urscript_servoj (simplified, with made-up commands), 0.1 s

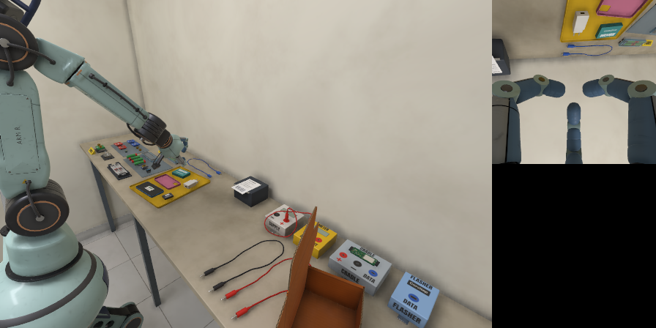R joints 1 -7 135 86 27 -152, 429 108 237, 58 44 -68, 4 82 57, 25, tips 0 -21 132, 18 10 133, -18 10 133. Torso joints 243. Base. Camera 17 -732 629, 61 67 -43, 74 -67 1
servoj([0.0147, -0.1171, 2.3561, 1.4936, 0.4704, -2.6543])
rq_move(210)
set_thumb([0.000, -0.021, 0.132])
set_index([0.018, 0.010, 0.133])
set_middle([-0.018, 0.010, 0.133])
set_torso([0.243])
set_base([0.000, 0.000, 0.0000])

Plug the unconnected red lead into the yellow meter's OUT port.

servoj([0.0138, -0.1181, 2.3572, 1.4942, 0.4697, -2.6544])
rq_move(211)
set_index([0.017, 0.010, 0.133])
set_middle([-0.017, 0.010, 0.132])
set_base([0.001, -0.010, 0.0000])
